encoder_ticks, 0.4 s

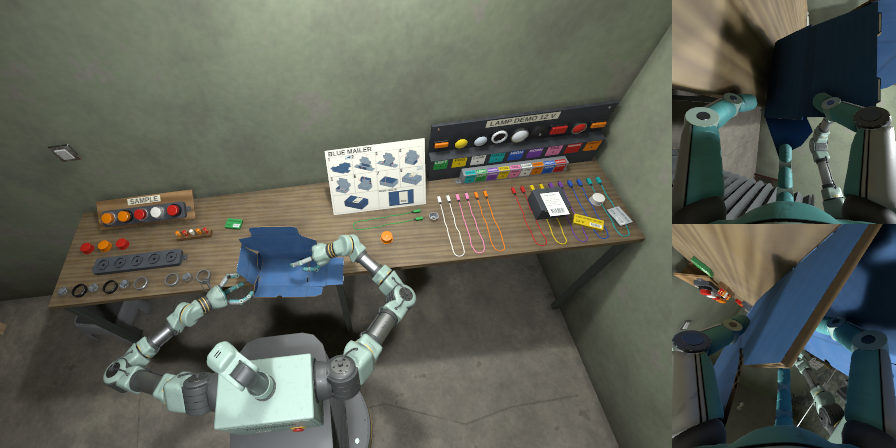R joints 62 42 -56 93 -84 69 10, 539 -69 903, 7 89 -45, -99 0 -15, 83, tips 0 -51 147, 40 22 147, -44 26 147. L joints 38 69 -50 128 -106 23 10, 471 163 900, 55 -79 -29, 49 3 87, 79, tips 0 45 146, 37 -22 146, -48 -25 146. Torso joints 247. Base. Camera -188 -295 2238, 55 4 -83, -9 -99 -10
2755,2525,1409,3107,1094,2837,2166,83,0,-51,147,40,22,147,-44,26,147,2485,2836,1481,3507,844,2306,2165,79,0,45,146,37,-22,146,-48,-25,146,247,0,0,2048

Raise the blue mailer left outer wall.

2720,2523,1414,3104,1101,2815,2142,109,0,-45,147,86,38,135,-44,26,147,2488,2838,1479,3504,855,2313,2161,75,0,47,147,39,-22,146,-39,-23,146,246,0,0,2048
